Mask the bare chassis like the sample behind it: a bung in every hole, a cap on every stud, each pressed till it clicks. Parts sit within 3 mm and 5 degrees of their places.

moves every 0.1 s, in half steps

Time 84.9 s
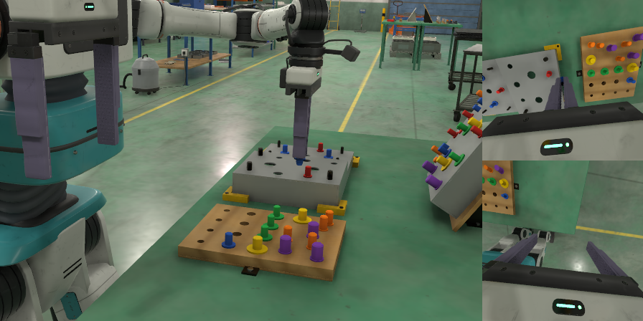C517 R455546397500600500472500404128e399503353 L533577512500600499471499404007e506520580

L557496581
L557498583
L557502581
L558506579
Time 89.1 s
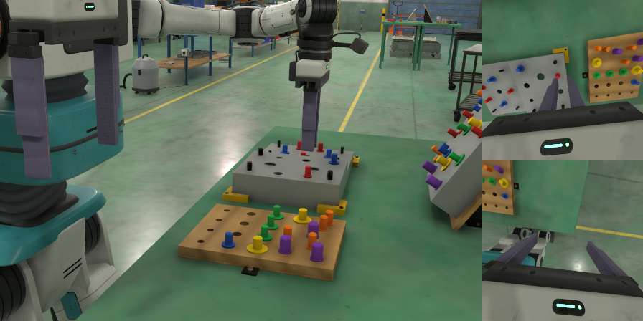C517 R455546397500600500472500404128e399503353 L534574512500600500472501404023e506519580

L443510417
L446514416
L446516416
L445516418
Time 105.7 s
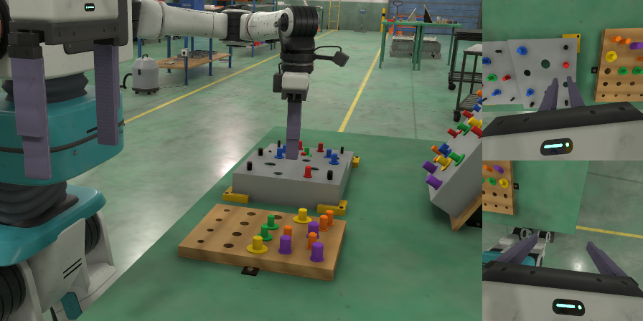C517 R455546397500600500472500404128e399503353 L528581521500600501483501401023e500521590

L471510400498508500500
L473512403500508500500
L473512403500508502500
L475514401498508502500
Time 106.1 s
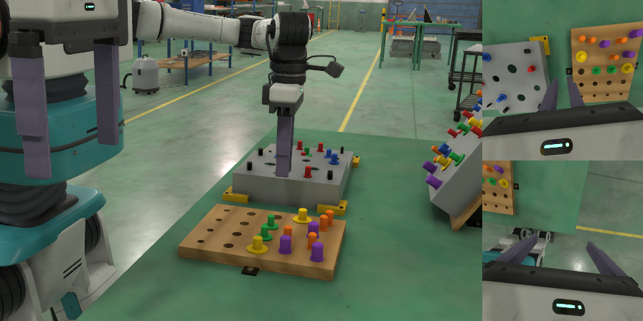C517 R455546397500600500472500404128e399503353 L522583499500600501477501403023e509524572

L474518405498508500500
L475520413498506500500
L479522424498504500500
L486522446
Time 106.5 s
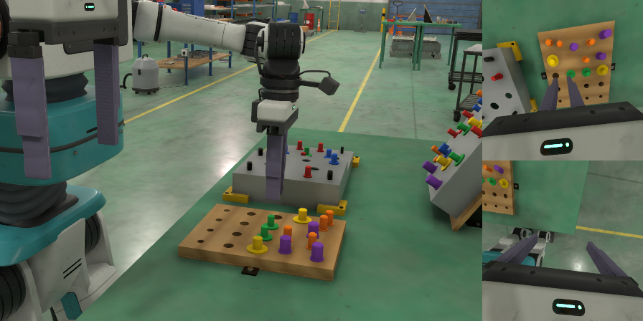C517 R455546397500600500472500404128e399503353 L517588479500600501472500404023e513527554

L492520468
L497510485
hold
L500500500
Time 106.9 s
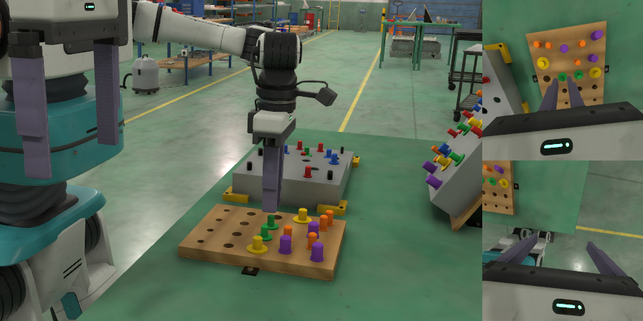C517 R455546397500600500472500404128e399503353 L516590475500600500472500404023e513528550

hold
L500504500500502500500
L500520500
L500536500
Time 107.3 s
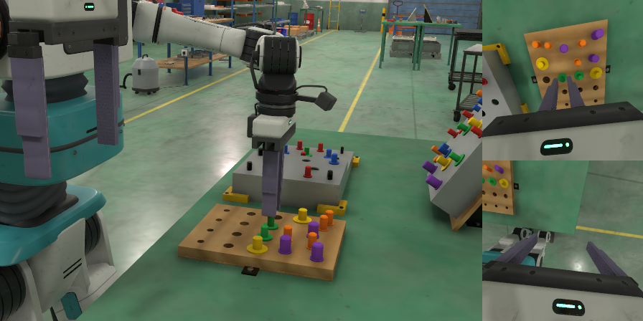C517 R455546397500600500472500404128e399503353 L516594475500600500471500404023e513529550

L500534500
L500522500500500500477
L500512500
hold
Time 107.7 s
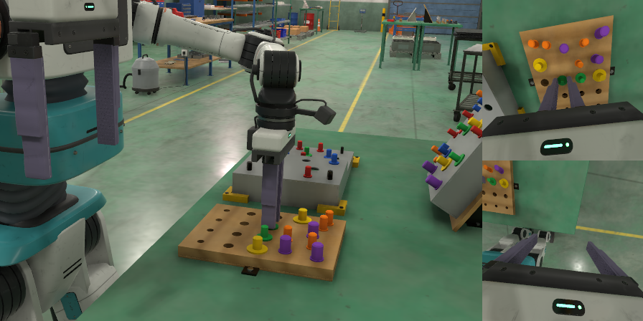C517 R455546397500600500472500404128e399503353 L516598475500600500471500404023e512532550

hold
L500500500
hold
hold
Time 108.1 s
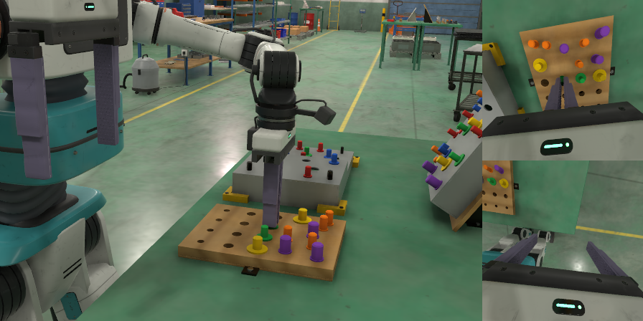C517 R455546397500600500472500404128e399503353 L516598475500600500471500404007e512532550

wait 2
L500482500
L501462504
L509448526
L518444553
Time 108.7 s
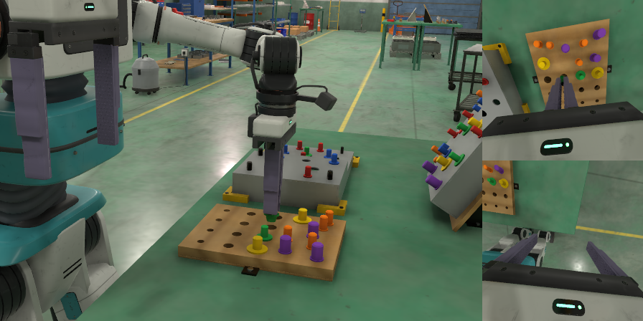C517 R455546397500600500472500404128e399503353 L517591477500600500471500404007e513528552

L524448574
L529458588
L532466594
L531472598
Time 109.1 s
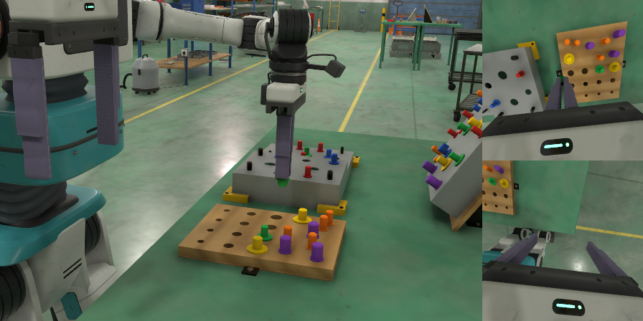C517 R455546397500600500472500404128e399503353 L523581496500600499471499404007e510523569

L533478599
L533482599
L533486600
L535490601
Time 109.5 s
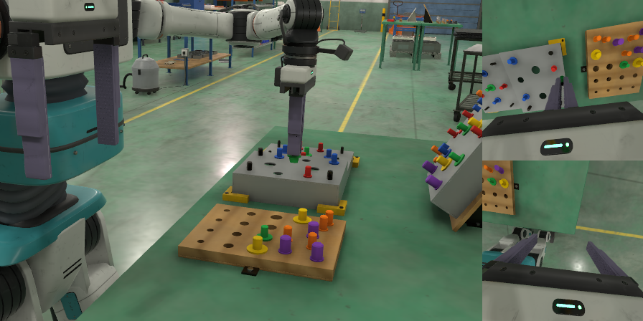C517 R455546397500600500472500404128e399503353 L530577518500600499471499404007e502520587

L535494601
L533498599
L531506590
L525514577
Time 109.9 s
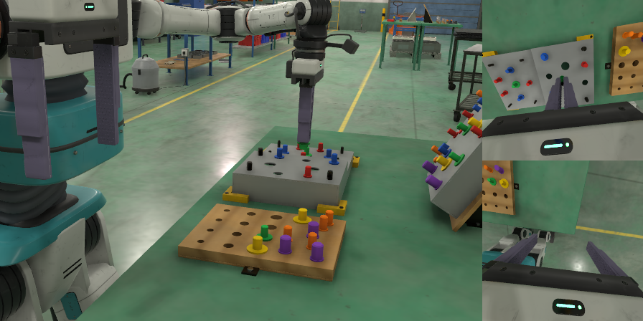C517 R455546397500600500472500404128e399503353 L537576539499600500471499404007e493519599

L518522553
L510524531
L505514513
hold
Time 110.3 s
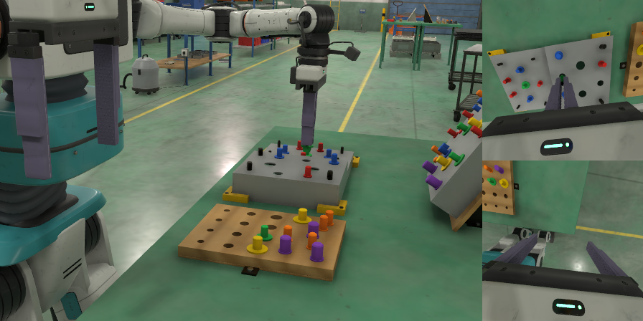C517 R455546397500600500472500404128e399503353 L540581547500600500471500404007e489520602

L500500500
hold
L500502500
L500512500
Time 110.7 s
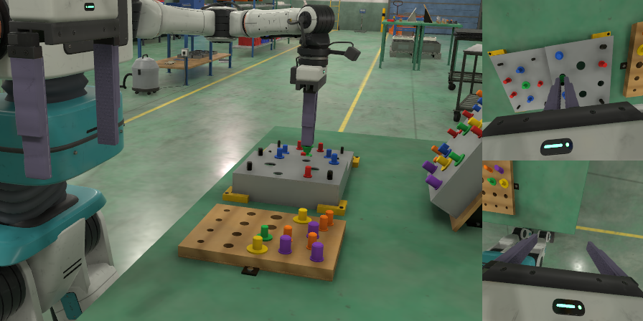C517 R455546397500600500472500404128e399503353 L540581547500600500471500404010e489520602

L500524500
L500526500
L500524498
L500524500
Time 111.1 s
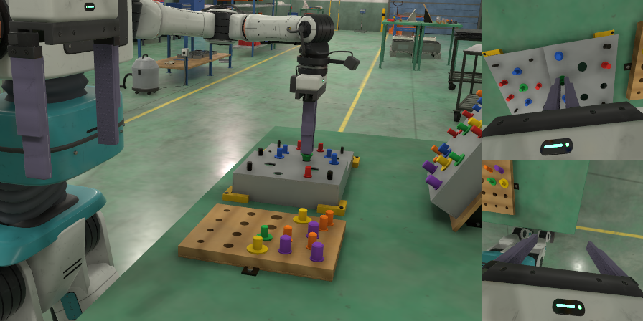C517 R455546397500600500472500404128e399503353 L540586547500600500471500404011e489521602

L500524500
L500528500
L500530500
L500526500500500500500
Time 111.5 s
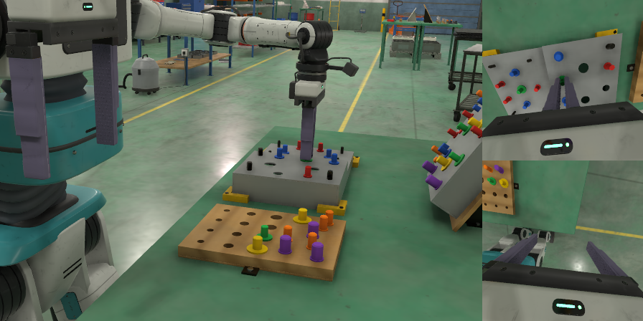C517 R455546397500600500472500404128e399503353 L540589547500600500471500404011e489522603

hold
hold
L500512500
L500502500500500502512
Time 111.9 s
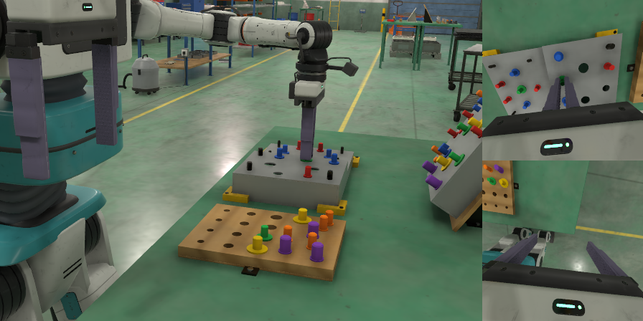C517 R455546397500600500472500404128e399503353 L540589547500600500472500404011e489522603

hold
L500500500
hold
L500498500
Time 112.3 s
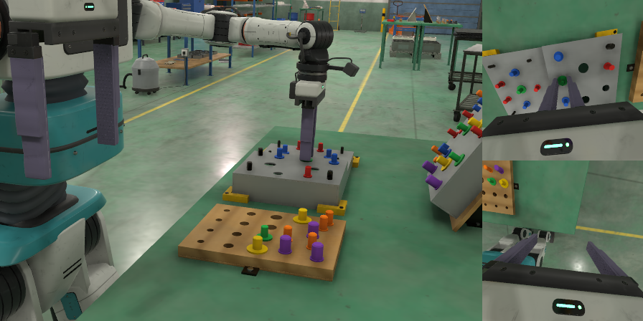C517 R455546397500600500472500404128e399503353 L540589547500600500471500404023e489522602

L500482500
L499460496e502482500
L493444476
L483440454
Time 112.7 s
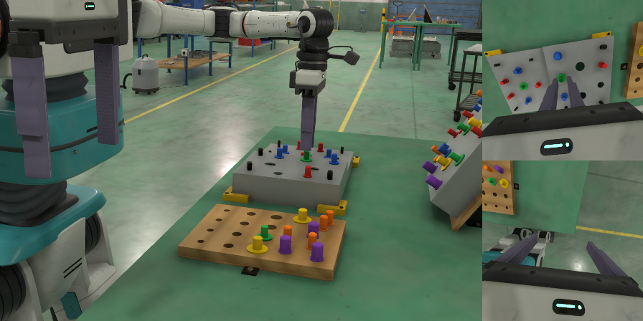C517 R455546397500600500472500404128e399503353 L539581545500600500472500404023e490519602

L476454428500500500500
L470472408
L468488398
L466498397
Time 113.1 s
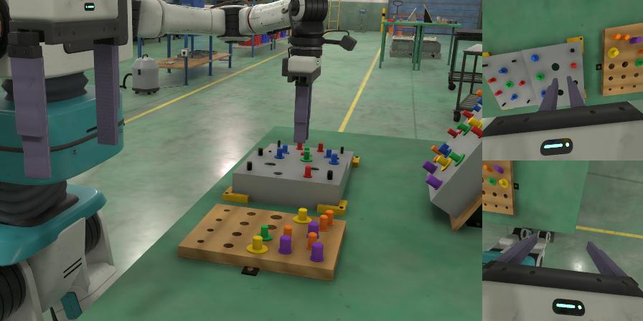C517 R455546397500600500472500404128e399503353 L533574526500600500472500404023e499519592

L466506397
L466510397e542500425
L465516399e536506424
L467518400e531512418
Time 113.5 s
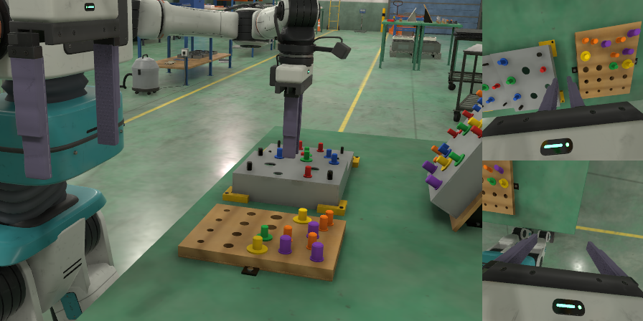C517 R455546397500600500472500404128e399503353 L525576504500600501472501404023e508520575

L467522400e527510416
L467526400e521510415
L467528400e514520409
L468530404e508518410
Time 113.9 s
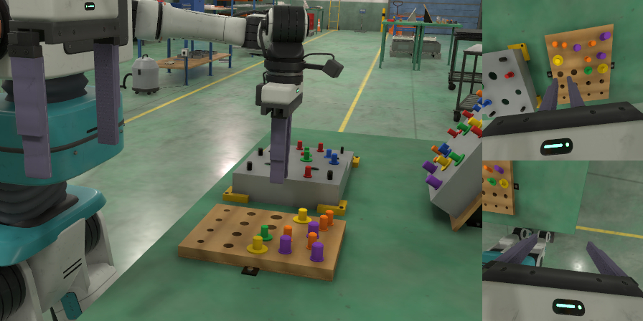C517 R455546397500600500472500404128e399503353 L518581481500600501472501404023e513523555

L470534414
L476534426
L484532448
L490526469
